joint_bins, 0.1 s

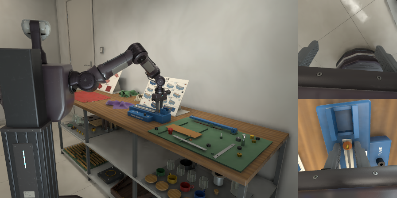R joints -16 124 -22 81 -54 38 -129, 371 -640 836, 0 0 -100, -65 76 0, 26. L joints 23 -5 7 77 -37 -103 32, 554 185 648, 0 0 -100, 0 -100 0, 110. Torso joints 578. Base. Camera -961 -468 1237, 97 -7 -23, -7 -100 2

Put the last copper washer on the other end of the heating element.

130 130 127 129 127 129 128 72 128 128 128 128 128 128 128 255 128 128 128 128
